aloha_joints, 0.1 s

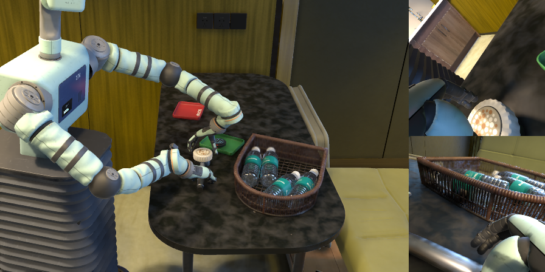R joints 58 15 -70 76 36 -44 98, 495 139 30, -11 56 -82, 98 19 0, 42, tips 13 12 105, 18 67 105, 3 67 105. L joints 62 46 -61 65 146 -140 -96, 465 295 58, 0 0 -100, 100 0 0, 81, tips 13 8 104, 18 -87 105, 3 -87 105. Torso joints 245. Base. Camera 837 -1365 1041, -19 86 -48, 97 23 3
[1.075, 0.806, -1.070, 1.129, 2.544, -2.449, -1.676, 1.00, 0.013, 0.008, 0.104, 0.018, -0.087, 0.105, 0.003, -0.087, 0.105, 1.008, 0.264, -1.223, 1.332, 0.630, -0.761, 1.709, 0.52, 0.013, 0.012, 0.105, 0.018, 0.067, 0.105, 0.003, 0.067, 0.105, 0.245, 0.000, 0.000, 0.000]

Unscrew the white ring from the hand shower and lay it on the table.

[1.057, 0.786, -1.057, 1.103, 2.509, -2.438, -1.700, 0.91, 0.013, 0.004, 0.105, 0.018, -0.083, 0.105, 0.003, -0.082, 0.105, 0.995, 0.229, -1.225, 1.285, 0.598, -0.737, 1.705, 0.39, 0.013, 0.018, 0.105, 0.018, 0.062, 0.105, 0.003, 0.062, 0.105, 0.245, 0.000, 0.000, 0.000]
